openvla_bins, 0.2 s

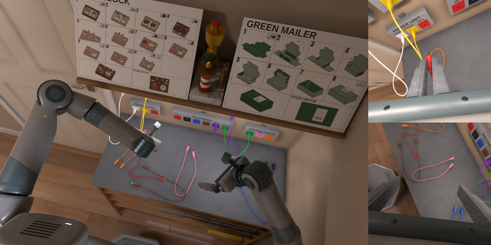R 112 195 995, -40 14 91, 70 -59 40, 128. L -175 50 1206, -10 -14 98, 88 46 15, 11. Base. Camera 1285, 4 -52 -85

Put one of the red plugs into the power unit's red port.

128 128 128 128 128 128 255 127 119 163 134 110 129 0 128 128 128
